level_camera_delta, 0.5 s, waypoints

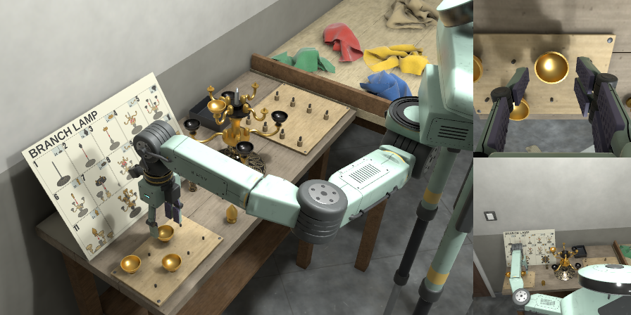R -156 917 850, 0 100 0, 58 0 82, 55. Base. Camera 981, 1 64 77, 100 -2 0

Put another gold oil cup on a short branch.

R500527500 B500500500
